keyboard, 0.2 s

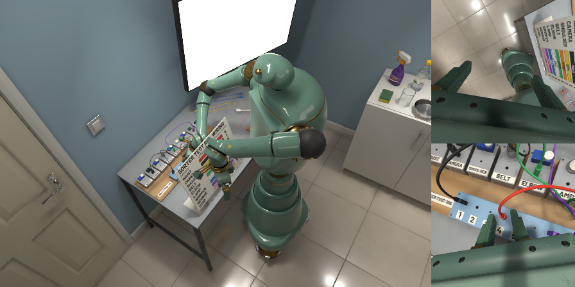R -320 1417 1079, -57 82 5, 9 0 100, 28. L -69 988 618, 0 100 0, -27 0 96, 110. Base. Camera 1487, -7 77 64, 100 10 0

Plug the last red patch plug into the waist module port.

R> a4 r31 w3 z40
